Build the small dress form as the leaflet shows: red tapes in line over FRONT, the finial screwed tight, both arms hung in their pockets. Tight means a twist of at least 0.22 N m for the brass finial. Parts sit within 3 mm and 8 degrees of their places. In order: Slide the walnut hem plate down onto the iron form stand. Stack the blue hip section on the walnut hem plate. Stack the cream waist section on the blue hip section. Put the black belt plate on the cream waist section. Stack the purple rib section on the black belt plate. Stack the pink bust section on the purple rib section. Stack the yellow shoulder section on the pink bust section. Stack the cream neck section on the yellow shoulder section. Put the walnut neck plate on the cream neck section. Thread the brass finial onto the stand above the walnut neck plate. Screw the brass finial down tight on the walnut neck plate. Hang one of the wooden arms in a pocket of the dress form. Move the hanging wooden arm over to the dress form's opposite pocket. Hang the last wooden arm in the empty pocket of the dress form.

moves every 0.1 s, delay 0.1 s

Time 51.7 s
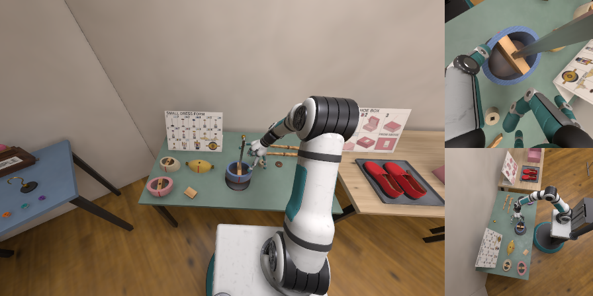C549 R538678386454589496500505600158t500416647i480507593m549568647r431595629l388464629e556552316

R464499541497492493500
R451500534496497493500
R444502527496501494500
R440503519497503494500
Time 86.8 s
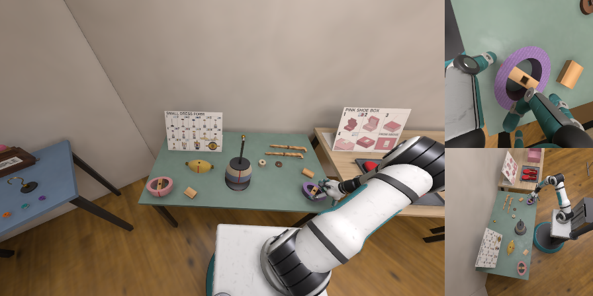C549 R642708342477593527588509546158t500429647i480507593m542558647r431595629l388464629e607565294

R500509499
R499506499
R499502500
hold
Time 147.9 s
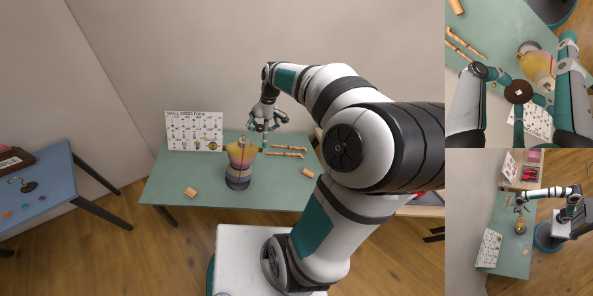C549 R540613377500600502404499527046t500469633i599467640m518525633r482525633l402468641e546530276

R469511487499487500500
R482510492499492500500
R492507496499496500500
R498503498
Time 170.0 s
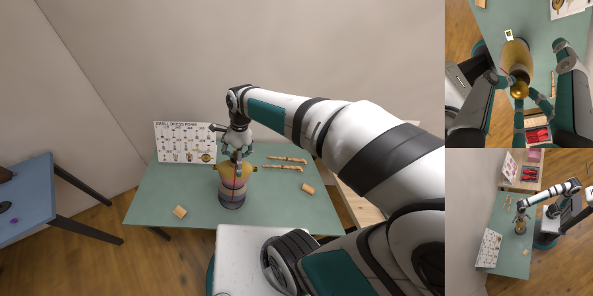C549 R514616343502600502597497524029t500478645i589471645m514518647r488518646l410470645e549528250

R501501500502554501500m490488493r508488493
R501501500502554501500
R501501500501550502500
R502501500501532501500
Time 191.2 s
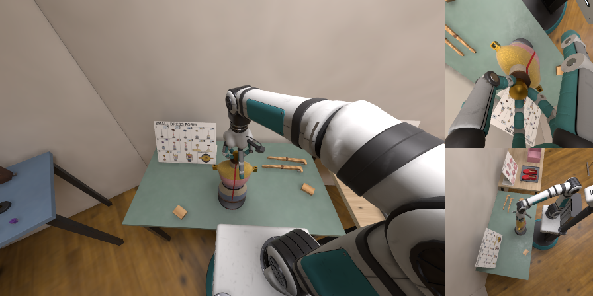C549 R514617343503600502404502529028t500478646i599468640m513518646r487519646l401468640e549528250

R501498499501553502500
R501498500501553502500i495502503
R501498500502553501500
R501498499502553501500
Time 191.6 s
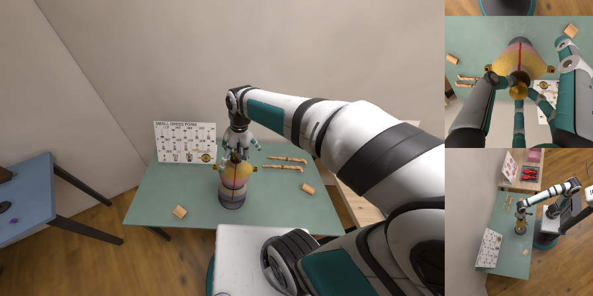C549 R514617343502600502453499588028t500478646i592470644m513518646r487519647l403468642e549528250

R501498499502553502500
R502498500502553502500
R502498500502553502500
R502498499502553501500
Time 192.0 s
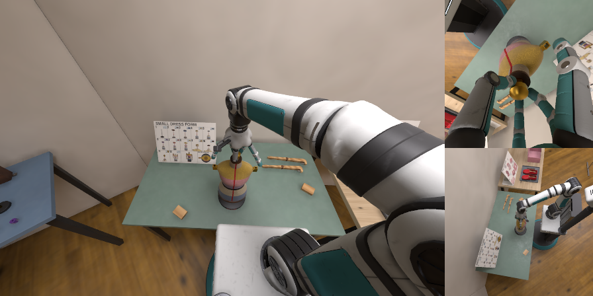C549 R514617343502600502530497595029t500479646i590471645m513518646r487519647l404469642e549528251

R502498499502553501500t500515492i499500500m492488493r507486492
R501498499502553501500
R502498499502553502500
R502498499501553501500
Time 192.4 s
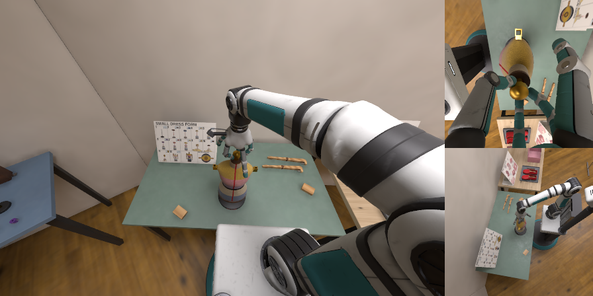C549 R514617343502600502588497547029t500479646i589471645m513519646r487519647l404469642e550528250

R502498499501553501500
R501498499501553501500
R502498499502553501500
R502498499501550501500
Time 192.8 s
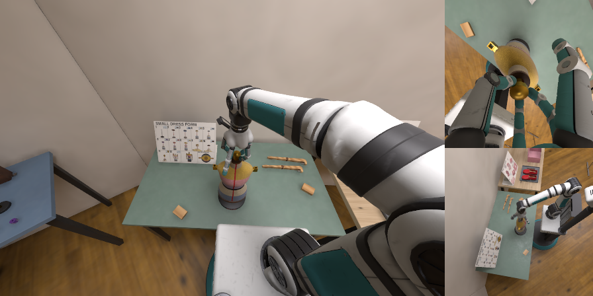C549 R514617343502600502596499470029t500479646i589471645m513518646r487519646l404469642e549528250

R501498499501532500500
hold
hold
hold
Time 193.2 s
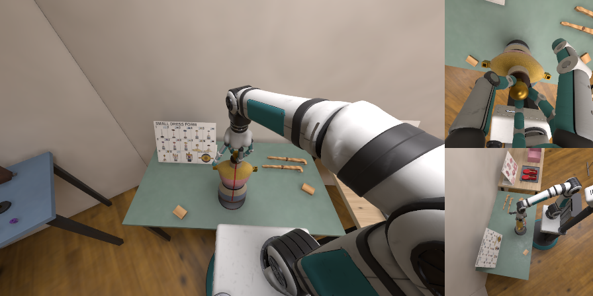C549 R514617343502600503571500430029t500479646i589471645m513518646r487519646l404469642e549528250

R501498499500500500500
Rt500512495m493491495r505489495
Rt500504498m498497498r502496498
R501498499500499500500t500499500m500501500r500501500
R501498499500497500500
R501499499500493500500m500501500r499500500
R501499499499476499500t500500499m501500499r499500499
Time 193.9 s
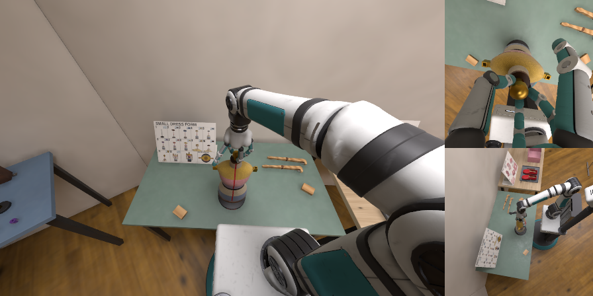C549 R514617343502600503573500431032t500476647i589471645m514520647r486520647l404469642e549528250

R501499499499458499500t500497499i502499499m502502499r498502499l499500499
R501499499499449499500t500495500m503503500r498504500
R502499499499447499500t500496500r498503500
R502500500499447499500i510497495l493498495
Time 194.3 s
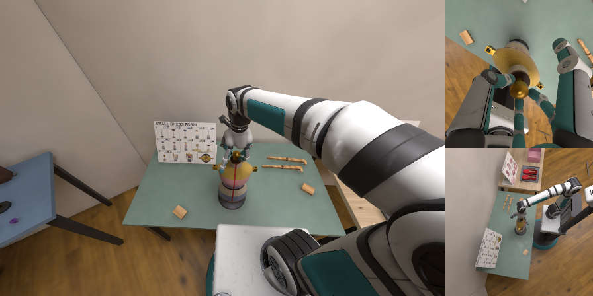C549 R514617343502600503597498477037t500474646i590471644m515522646r485522646l404469642e550528250

R501500500499447499500i516495491l489496492
R501500499499447498500i515495490l488496491
R501499499499447498500i512496491l491497492
R501499499498447499500i508497493l494498495
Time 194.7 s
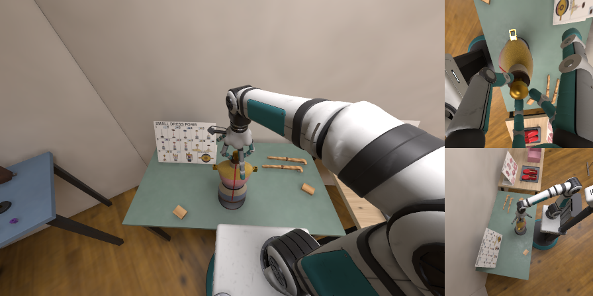C549 R514617343502600503585496552041t500472646i604466637m516523647r484523646l394465635e550528250

R501499500498447499500i506498495
R502499500499447499500l498499498
R502499500499447499500
R501500499499447499500
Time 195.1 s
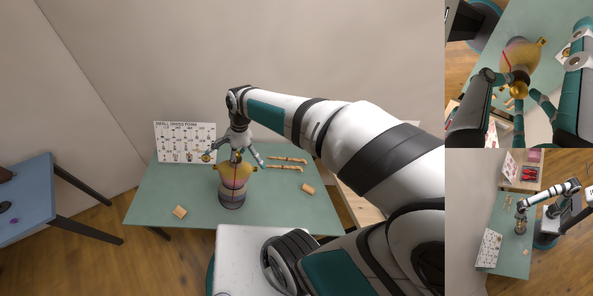C549 R514617343502600503523497597041t500472646i612463629m517523647r484523646l387463629e549528250

R501500500499447498500l497499497
R501499500499447498500
R501499499499448499500
R501499499499448499500
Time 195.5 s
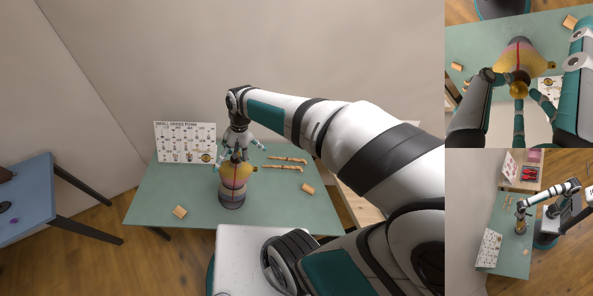C549 R514617343502600503447499585041t500472646i613463629m517523647r484523646l389464631e549528250

R501499499499447499500
R501499500499447498500
R501500500499447498500
R501500499499447499500
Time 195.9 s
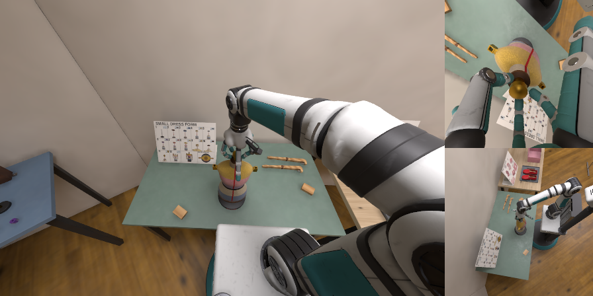C549 R514617343502600503403502523041t500472646i613463629m517523647r484523646l388463630e549528250

R502499499499447499500
R502499499499447499500
R501499500499447499500
R501500500499447498500
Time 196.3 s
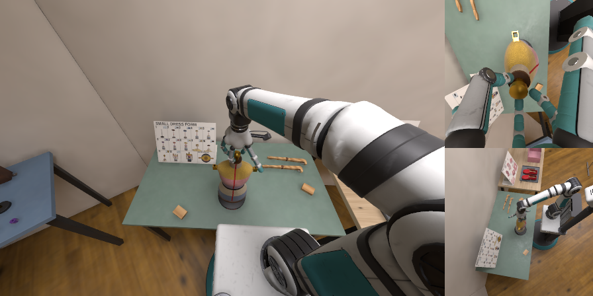C549 R514617343502600503415503448041t500472646i613463629m517523647r484523646l388463630e549528250

R501499500499447498500
R501499499499447499500
R502499499499451499500
R502500499499469499500
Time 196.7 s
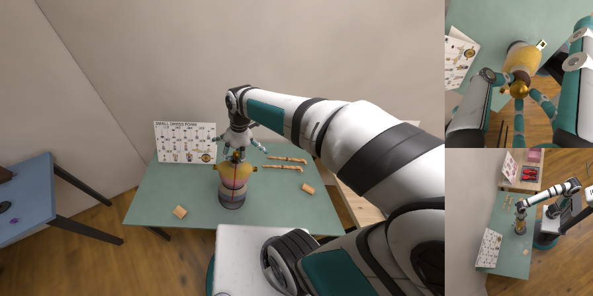C549 R514617343502600503477503403041t500472646i613463629m517523647r484523646l388463630e549528250

R501500499500489500500
hold
hold
Rt500501500m499499500r500499500l499500499
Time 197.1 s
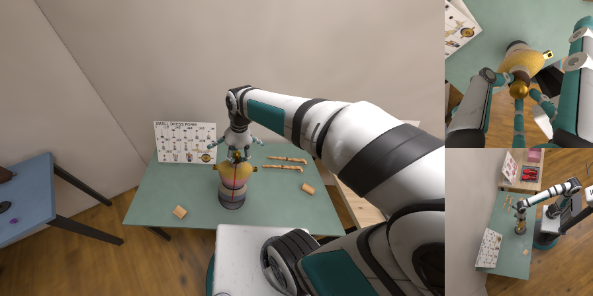C549 R514617343502600503505503400041t500472646i613463629m517523647r484523646l388463630e549528250

R501499500500501500500t500504500m497496500r502497500
R501499500500503500500
R501499500500507500500t500504500m497496500r502497500
R502499499500525501500t500504500m497496500r502497500
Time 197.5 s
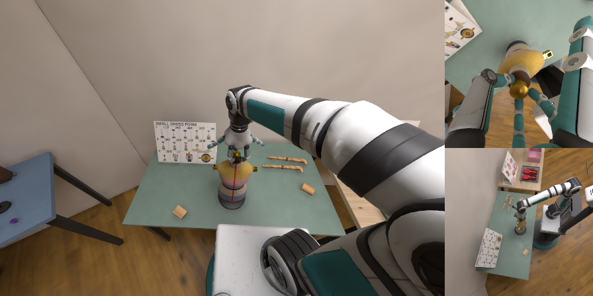C549 R514617343502600503503503400035t500475646i613463629m515520647r485521646l389464631e549528250

R502499499501543501500t500504500m500499500r502497500
R501500499501552501500t500499500r503496500
R501500499501554502500t500506497m495495497r503496498
R501500500502554502500t500519490i497501502m488486491r508487492l501500500
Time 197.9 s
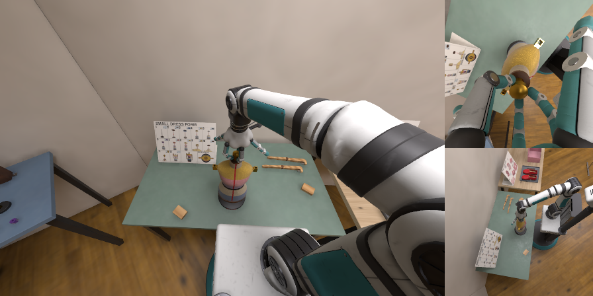C549 R514617343503600502451503413032t500476647i613463629m515519647r487519647l389464631e549528250

R502499500502554501500t500529481i494502505m484478484r513480485l503501503
R501499500501554501500t500531479i494502505m483476482r515477483l506502505
R501498500501554502500i494502505l505502504
R501498499501554502500t500529480i494502505r514477483l505502504
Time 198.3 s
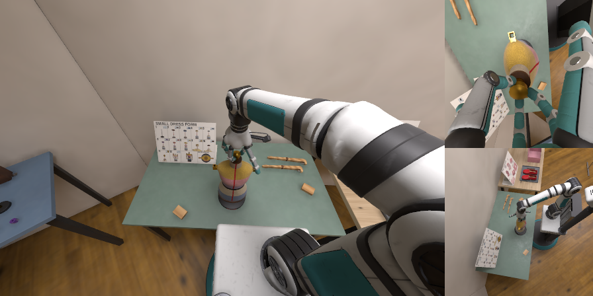C549 R514617343502600503403503474027t500479646i608465633m513517646r488518646l394465635e549528250

R501498499501554501500i494502505l505502504
R501498499501554501500i494502504
R501498499502554502500i494502504
R501498499502554502500
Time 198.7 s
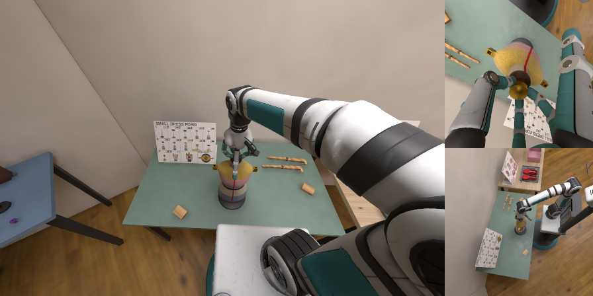C549 R514617343503600502414501551027t500479646i601467639m513517646r488518646l399468640e549528250

R501498499501554501500i495502503
R501498500501554501500
R501498499502554502500
R502498499502554502500i497501501r514476483
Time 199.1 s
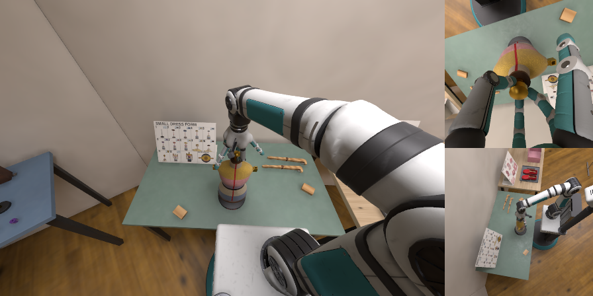C549 R514617343503600502477499597027t500479645i595469643m513518646r488519646l401468640e549528251

R502498499502554501500
R501498499502554501500t500528481i497501501r513475482
R501498499502554501500i497501501
R502498499502554502500
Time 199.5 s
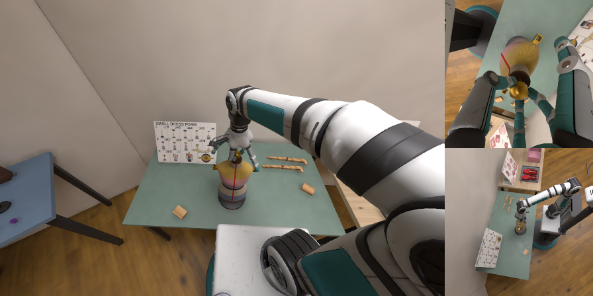C549 R514617343502600502554497584027t500479645i591470644m513518646r488519646l401468640e549528250

R502498499502554501500
R501497499501554501500
R501498499501554501500
R502498499502555501500
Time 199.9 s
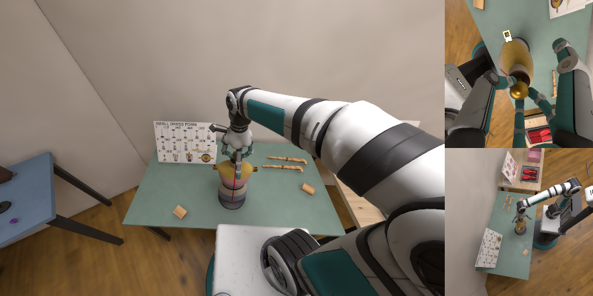C549 R514617343502600502598498520027t500479645i589471645m513517647r489519646l401468640e549528250

R501497499502553501500
R501497499501544501500
R502497499501534501500t500528482m481476481r510474483
R502497500501524500500
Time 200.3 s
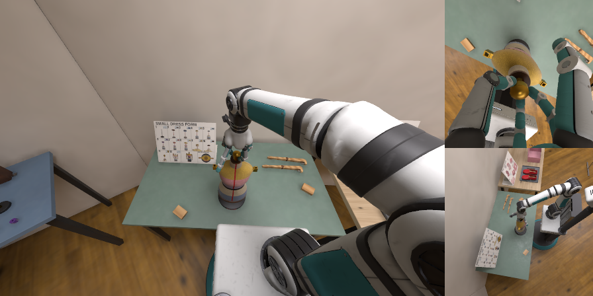C549 R514617343502600502586500449027t500479645i589471645m515516647r490519646l401468640e549528250

R502497500501515500500
R502497500500508500500m479478481r508473483
hold
hold
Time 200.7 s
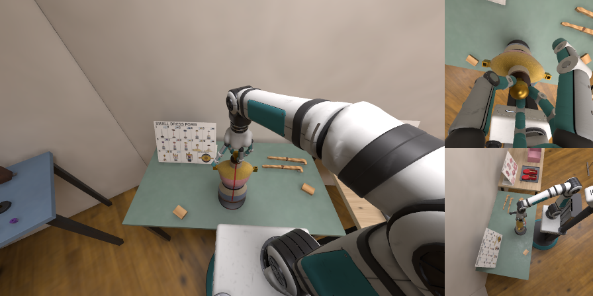C549 R514617343502600503571500430027t500479646i589471645m515516647r490519646l401468640e550528250

hold
hold
Rt501528481r507473483
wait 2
Rt500515492m489488492r506487493
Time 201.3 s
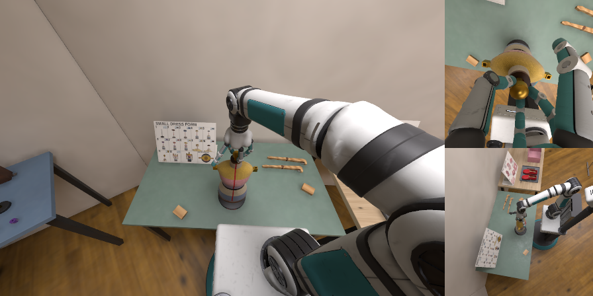C549 R514617343502600502571500430027t500479646i589471645m515516647r490519646l401468640e550528250

Rt500501500m500499500r501500500
Rt500499500m501500500r500501500
Rm500501500r499500500
Rt500500499r499500499
R501500499t500500499i502499499m500501499r499500499l499500499
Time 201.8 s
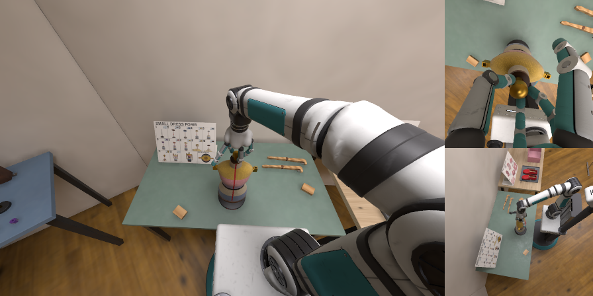C549 R514617343502600503571500429032t500476646i589471645m516518647r489521646l401468640e549528250

Rt500496499i503499499m503504499r497503499l498499499
Rt500491500i513496493m504508500r493506500l495498496
Rt500489500i516495490m505510500r492507501l489496491
Rt500493501i515495490m503507500
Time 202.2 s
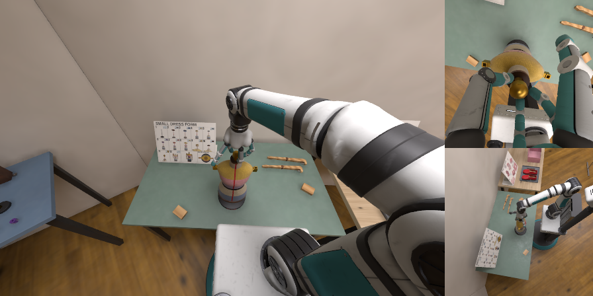C549 R514617343502600503571500429043t500469646i597469641m519523647r485525646l398467639e549528250

Ri511496491m501504500l492497493
Ri507498494r498501500l495498495
Ri505499496
hold
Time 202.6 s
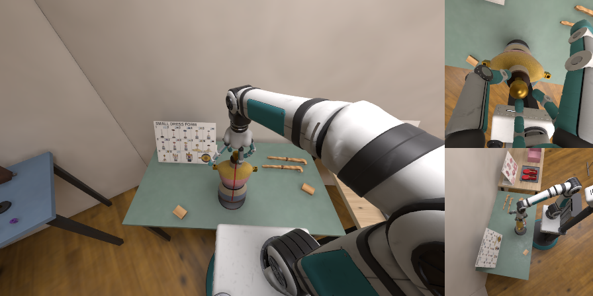C549 R514617343502600502571500429054t500465647i610464631m520528647r480528646l389464631e549528250

Ri501499499
hold
Rl499500500
Rt500504500i501500499m498497500r502497500
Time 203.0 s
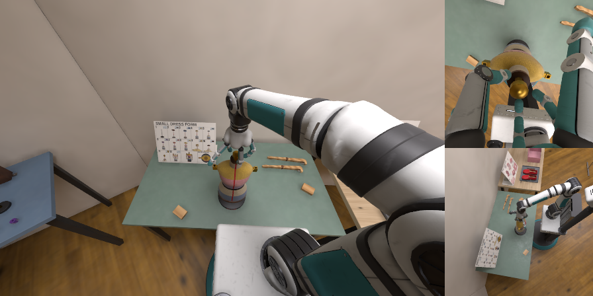C549 R514617343502600502571500429054t500465647i611464631m520528647r480528646l388463629e549528250

R501499500500499500500t500505500m497496500r503496500
R501499500500498500500t500505500m497496500
R501499499500497500500t500501500m499500500r500499500
R501499499500487500500t500507497i501500499m496495498r503495498l502501502
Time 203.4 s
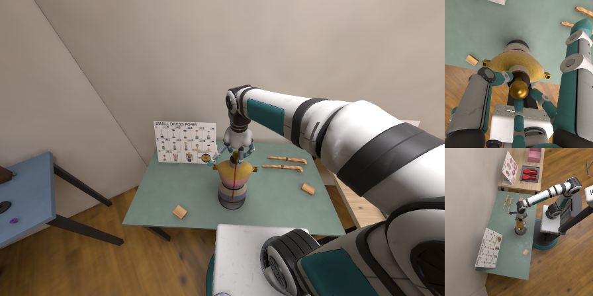C549 R514617343502600502572500431045t500470647i611464631m518524647r482525646l387463629e549528250

R501499499500471499500t500502500i502499498m499499500r501499500l501500500
R501500500499459499500t500502499m499498499r501499499
R501500500499456499500t500507498i500500499m496495498r504495498l503501503
R502499500499466499500t500499500i502499498m501500500r500501500l498500499
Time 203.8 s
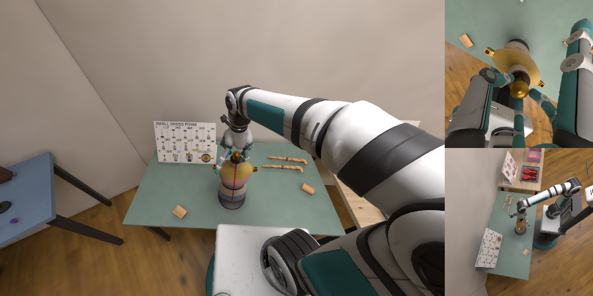C549 R514617343502600503595498469039t500473646i611464631m516522646r483523646l389464630e549528250

R502499499500483500500t500503499i501500499m498497499r502498499l501501501
Rt500495502i504499496m502503502r498502502l499500499
hold
Rl498499498
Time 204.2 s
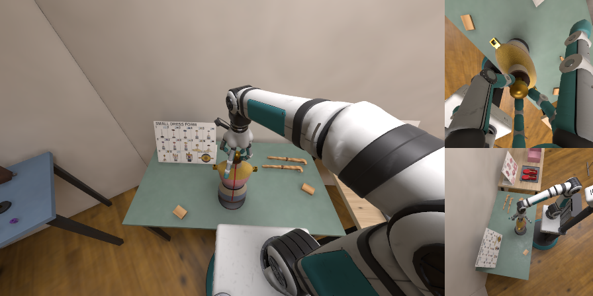C549 R514617343502600503600498492037t500474646i610464632m515521646r484522646l389464631e549528250

Rt500502500i503499497m499498500r501499500
Rt500505500m497496500r503496500
R501499499500501500500m497496500
Rt500504500m497496500r503496500
Rt500505500m499499500r503496500
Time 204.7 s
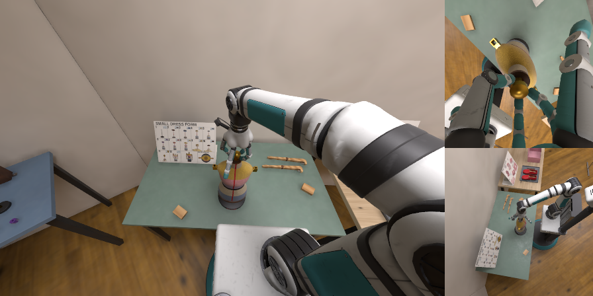C549 R514617343502600503600498491033t500476646i610464632m514520647r485520647l387463629e550528250

Rt500499500r502498500
Rt500511494i501499499m493490494r506492495l503501502
Rt500520487i498501501m487482488r511485489l506502505
R501500500500501500500t500522487i495502504m486482488r512483488l506502505
R501499500500502500500i494502505r511484489l506502505
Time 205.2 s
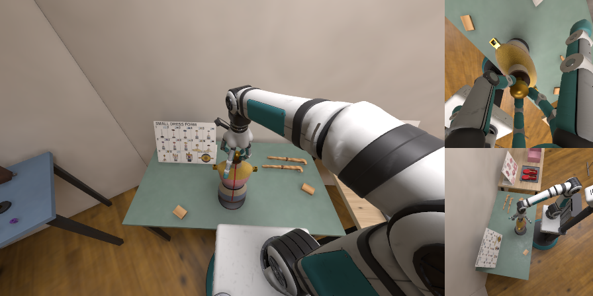C549 R514617343502600503600498491028t500478646i609464632m514518647r487518646l390464631e549528250

R501499500500513501500t500522487i494502505m486482488r512483489l506502505
R501499500501532501500t500525484i494502505m485480485r513481486l506502504
R501499500501541501500t500527482i494502504m482478483r513478484l506502504
R502499501501537501500t500529481m478479482r511476484l506502504
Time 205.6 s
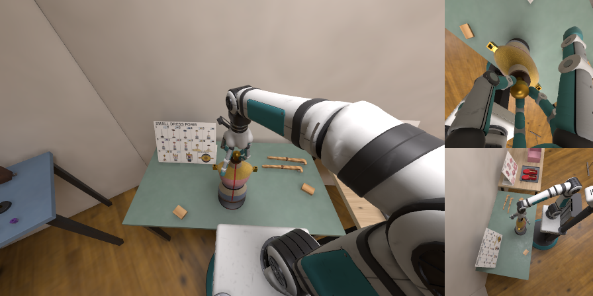C549 R514617343503600503592499462028t500479645i602467639m517516646r491519646l398467638e549528251

R502498501501528501500t500528481m475481482r508475484l507502504
R502498501501519501500i496501502r507474485l507502504
R502498501500512500500i495501503m474482481l507502504
R502498500500506500500
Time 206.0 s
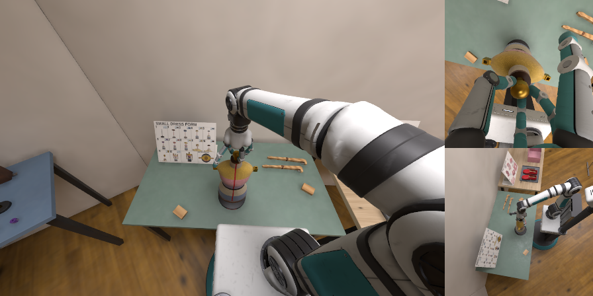C549 R514617343502600503574500433028t500479645i597468641m518515646r493520645l405469642e550528250

Rt501528481i496501502m474482481r506474484l504501502
hold
Rt501528481m473483481r506473484
Rt501528481i498501501
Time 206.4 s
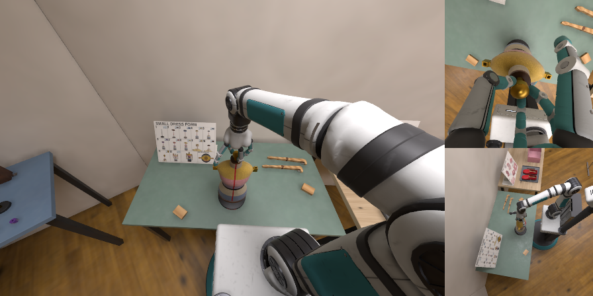C549 R514617343502600502571500430028t500479645i592470644m518515646r492520645l410471645e550528250

Rt501528481m472483481r505473484
Rt502528481
R502498500t502528481i499501500r506473484
Rt502528481m473483481
Rt502528481i499500500r506472484
Rt501515492m487489492r505487493
Rt500501500i501500500m500499500r501500500
Rt500499500i501500500m500501500r499500500
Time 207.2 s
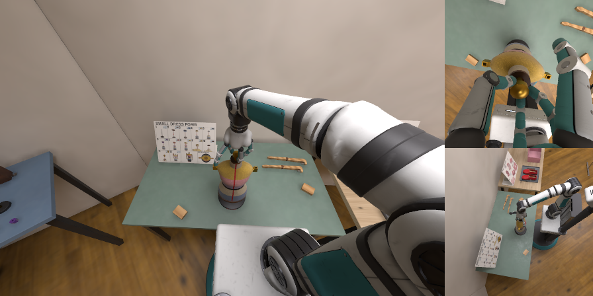C549 R514617343502600502572500430028t500479645i589471645m517516646r491519646l410471645e550528250

Rm500501500r499500500
Rt500500499r499500499
Rt500500499m500501499
Rt500496499i501499499m502504499r497503499l498500499
Rt500490500i511496493m503509500r492507500l489496494
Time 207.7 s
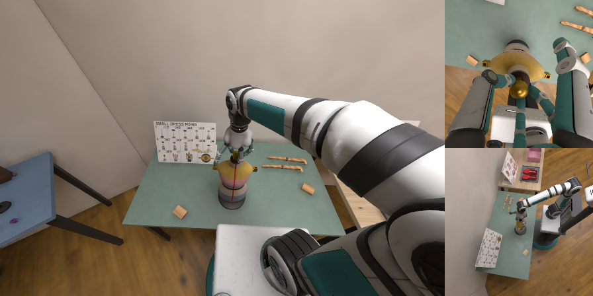C549 R514617343502600503571500430033t500476646i590471645m518517647r489521646l410471645e549528250

Rt500489501i513496492m503510501r491507501l487496492
Rt500494501i513496492l487496492
Rt500498501i511497492m501504500l488496492
Ri509497493l491497493
